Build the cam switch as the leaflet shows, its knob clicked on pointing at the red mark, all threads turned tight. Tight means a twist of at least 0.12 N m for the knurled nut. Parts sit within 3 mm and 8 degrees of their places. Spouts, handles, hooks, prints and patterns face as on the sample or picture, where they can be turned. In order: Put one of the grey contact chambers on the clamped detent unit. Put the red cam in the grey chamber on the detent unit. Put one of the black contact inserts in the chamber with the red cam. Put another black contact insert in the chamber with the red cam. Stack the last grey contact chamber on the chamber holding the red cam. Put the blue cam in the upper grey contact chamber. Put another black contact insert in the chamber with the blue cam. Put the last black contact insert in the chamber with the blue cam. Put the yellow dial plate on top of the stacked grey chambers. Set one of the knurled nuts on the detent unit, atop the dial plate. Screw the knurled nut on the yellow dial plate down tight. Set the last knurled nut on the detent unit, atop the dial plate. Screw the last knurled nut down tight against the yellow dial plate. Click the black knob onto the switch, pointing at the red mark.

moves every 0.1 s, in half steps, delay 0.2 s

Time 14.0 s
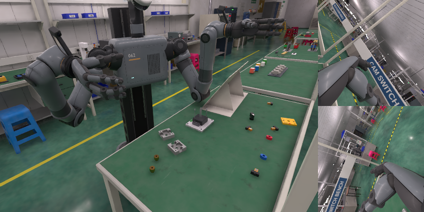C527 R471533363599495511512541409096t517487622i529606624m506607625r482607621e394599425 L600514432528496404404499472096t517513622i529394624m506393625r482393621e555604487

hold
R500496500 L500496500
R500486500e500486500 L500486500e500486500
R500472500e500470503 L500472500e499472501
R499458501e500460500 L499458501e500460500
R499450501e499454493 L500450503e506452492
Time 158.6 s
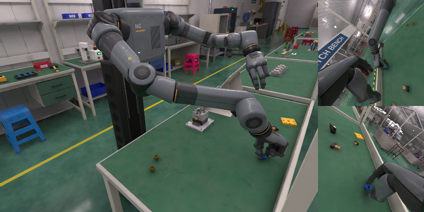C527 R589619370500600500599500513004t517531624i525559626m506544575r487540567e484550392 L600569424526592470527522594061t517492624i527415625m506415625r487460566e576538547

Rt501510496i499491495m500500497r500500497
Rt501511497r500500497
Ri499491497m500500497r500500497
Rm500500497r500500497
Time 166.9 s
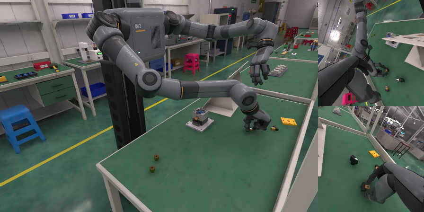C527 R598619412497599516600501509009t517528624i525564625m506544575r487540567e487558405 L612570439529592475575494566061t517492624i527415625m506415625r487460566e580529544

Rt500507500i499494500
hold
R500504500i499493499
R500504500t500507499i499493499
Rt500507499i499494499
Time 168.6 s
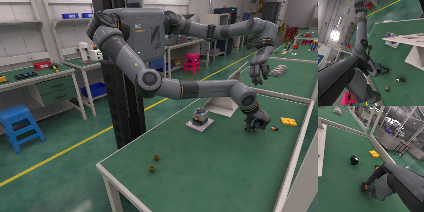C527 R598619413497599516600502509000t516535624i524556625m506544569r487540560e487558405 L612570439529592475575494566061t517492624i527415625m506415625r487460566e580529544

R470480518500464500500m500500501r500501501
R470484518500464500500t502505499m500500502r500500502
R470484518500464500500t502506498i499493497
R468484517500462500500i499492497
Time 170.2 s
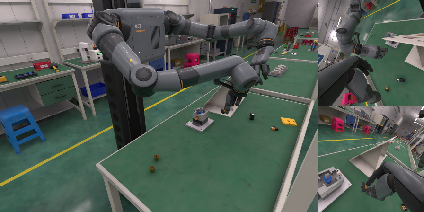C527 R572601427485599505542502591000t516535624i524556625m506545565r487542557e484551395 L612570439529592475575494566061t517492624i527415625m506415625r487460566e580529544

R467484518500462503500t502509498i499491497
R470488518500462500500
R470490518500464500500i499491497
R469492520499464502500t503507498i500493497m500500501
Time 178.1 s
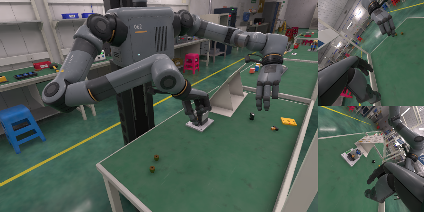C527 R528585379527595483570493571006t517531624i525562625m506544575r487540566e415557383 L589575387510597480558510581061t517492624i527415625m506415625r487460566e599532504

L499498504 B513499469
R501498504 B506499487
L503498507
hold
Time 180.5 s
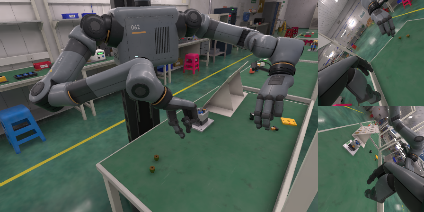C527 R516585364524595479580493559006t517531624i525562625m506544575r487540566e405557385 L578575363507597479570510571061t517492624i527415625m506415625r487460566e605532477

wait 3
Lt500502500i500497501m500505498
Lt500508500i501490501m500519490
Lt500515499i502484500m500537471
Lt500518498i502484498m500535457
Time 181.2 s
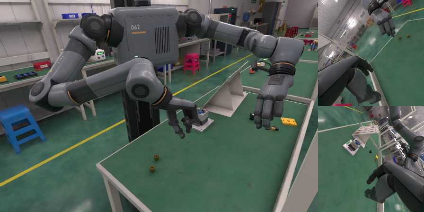C527 R516585364524595479580493559006t517531624i525562625m506544575r487540566e405557385 L578575363507597479570510571061t517492624i527414625m506416625r487460566e605532477

Lt500514498m500521462
hold
Lm500501492
hold
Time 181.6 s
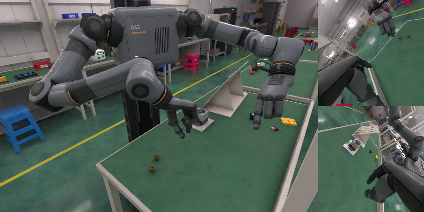C527 R516585364524595479580493559006t517531624i525562625m506544575r487540566e405557385 L578575363507597479570510571069t517512622i529396624m506456580r487460566e605532477

L501502502t500498501i500503501
L507510510504508499500t500492502i499508501
L515520520508516498500t500489502i499511501
L520532531511524494500t500486501i499511500
L527542538512530492500t500490500i499509499
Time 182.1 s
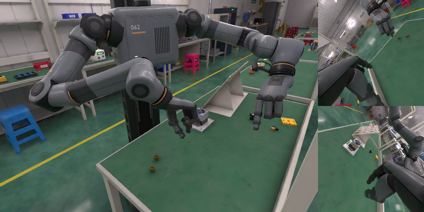C527 R516585364524595479580493559006t517531624i525562625m506544575r487540566e405557385 L578576364507598479571510570069t517512622i529398625m506456575r487460566e605531477

L528544541514534491500i499509499
L528542541515534493500i499510500
L529540539513534494500t500498498i499512500
L529538537509536495500t500492499i499512500
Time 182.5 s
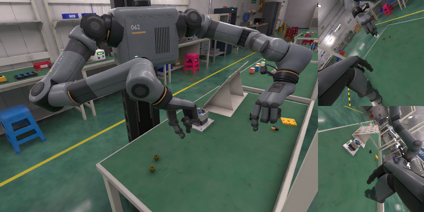C527 R516585364524595479580493559006t517531624i525562625m506544575r487540566e405557385 L584585372509599487585499553045t517496626i527414625m506456575r487460566e605531477

L528534535508538498500t500489500i499512500
L527532533510536497500t500489500i499512500
L527532533510536497500t500490500i500505500
L527534533508536498500t500491500i500505500
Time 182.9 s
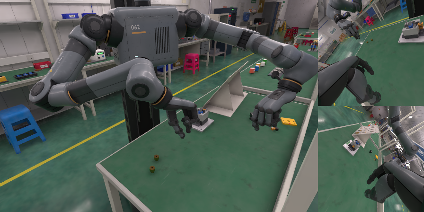C527 R516585364524595479580493559006t517531624i525562625m506544575r487540566e405557385 L591593381509599491596493527032t517490623i526428625m506456575r487460566e605533475

L527532533508536498500t500490500
L527532533507538496500t500490500
L527532533506538494500t500497500i500505499m500500499
L527532533506536494500i500501500
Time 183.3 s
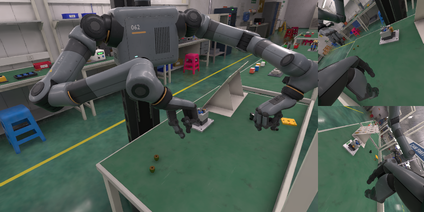C527 R516585364524595479580493559006t517531624i525562625m506544575r487540566e405557385 L597600388509599495600491499017t517479624i525435625m506456575r487460566e604535472

L529528533507536496500t500499500
L527524531506536498500t500493498i499505498m500500499r500500499
L528512529504538499500t500498500i500499500m500500501r500500501
L529502526503538501500t500498500i500498500m500500501
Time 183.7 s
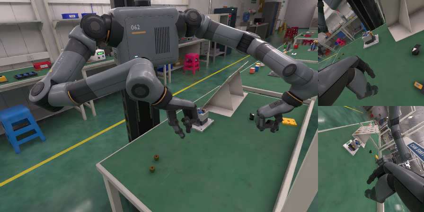C527 R516585364524595479580493559006t517531624i525562625m506544575r487540566e405557385 L603607396512599497595488471012t517475624i525438625m506456575r487460566e603536470

L531496524504536505500r500500501
L529494524504536507500e503488489
L528492522504538505500
L530492522504538505500
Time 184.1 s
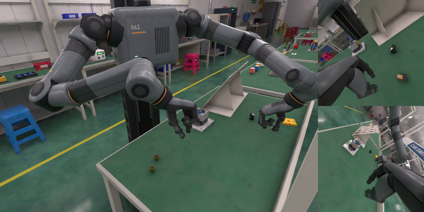C527 R516585364524595479580493559006t517531624i525562625m506544575r487540566e405557385 L609609401510599496585489448008t517472623i525437625m506456575r487460567e603535468

L528492522504536507500
L528492521506536504500e503484491
L527494519505534503500e505478490
L524498517505530503500e503486491
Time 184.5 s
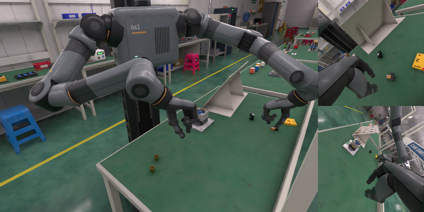C527 R516585364524595479580493559006t517531624i525562625m506544575r487540566e405557385 L616607407503600497564496423009t517471623i525436625m506456575r487460567e603533467

L517510513503520503500e500498494
L509520508503512501500
L503516503
hold
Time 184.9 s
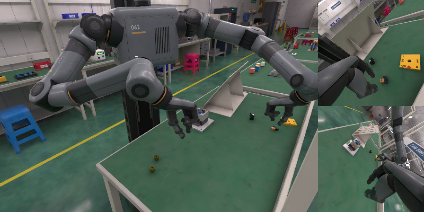C527 R516585364524595479580493559006t517531624i525562625m506544575r487540566e405557385 L621607411500600500546500411009t517471623i525436625m506456575r487460567e604530465

hold
hold
L500518513
L500536521500498500500
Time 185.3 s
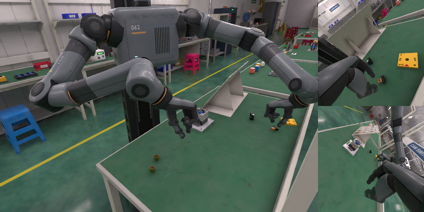C527 R516585364524595479580493559006t517531624i525562625m506544575r487540566e405557385 L621609411500600501544501410009t517471623i525436625m506456575r487460567e604531464

L501536516
L499528504
L498520501
L500512500
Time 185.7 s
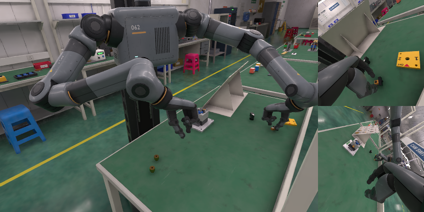C527 R516585364524595479580493559006t517531624i525562625m506544575r487540566e405557385 L621616414500600501545501411009t517471623i525436625m506456575r487460567e603533466

hold
hold
Lt500498500i500502500
Lt500495500i500504500
Li500504500
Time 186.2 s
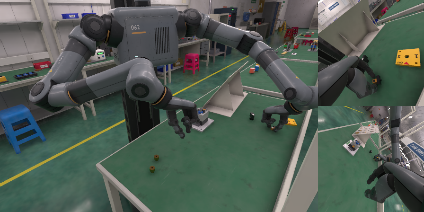C527 R516585364524595479580493559006t517531624i525562625m506544575r487540566e405557385 L621618414500600501545500411008t517471623i525436625m506456575r487460567e603535465

Li500505500
Lt500496500i500505500
Lt500496500i500505500
Lt500496500
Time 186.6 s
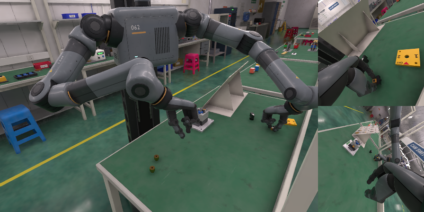C527 R516585364524595479580493559006t517531624i525562625m506544575r487540566e405557385 L621618414500600501545500411002t517467623i525440625m506456575r487460567e603535465

Lt501497499i500503499m500500499r500500499
Lt501494498i499507497m500500497r500500497
Lt501493498
Lt501491498i499508497m500500497r500500497
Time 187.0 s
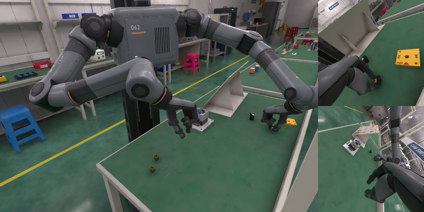C527 R516585364524595479580493559006t517531624i525562625m506544575r487540566e405557385 L621618414500600501545500411000t517466624i524443625m506456575r487460567e603535465

Lt501492498m500500497r500500497
Lm500500497r500500497
Lm500500497r500500497
hold
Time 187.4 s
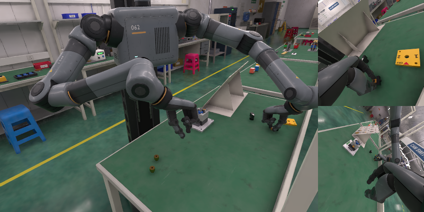C527 R516585364524595479580493559006t517531624i525562625m506544575r487540566e405557385 L621618414500600501545500411000t516465624i524444625m506456571r487460563e603535465

L497498499m500500497r500500497
L492482501500498500500
L480464502500494500500
L450462508500486500500t502492498m500500497r500499499
L422468512500478500500
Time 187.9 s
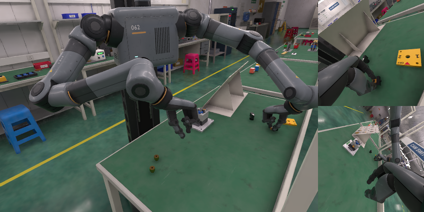C527 R516585364524595479580493559006t517531624i525562625m506544575r487540566e405557385 L620616414500600501545501411000t516465624i524444625m506456567r487460559e603534466

L409474512500474500500
L407476513501474502500m500499499r500499499
L407478513501474502500e506482532
L406478513501474502500
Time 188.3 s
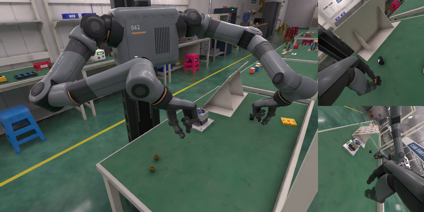C527 R516585364524595479580493559006t517531624i525562625m506544575r487540566e405557385 L606609416501600500557500418000t516465624i524444625m506456564r487459558e605530474

L406476513501472502500
L406476513501472502500
L407478511501474502500
L407478513501474502500
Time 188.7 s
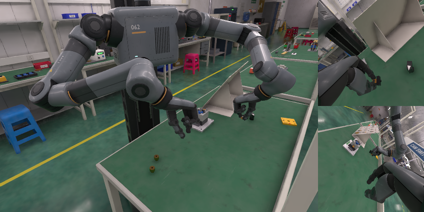C527 R516585364524595479580493559006t517531624i525562625m506544575r487540566e405557385 L585604419501600500572500431000t516465624i524444625m506455564r487458557e606527481

L407476513501474502500
L406476513501472502500
L407478511501472502500e502492512
L409480512501474502500e502492506
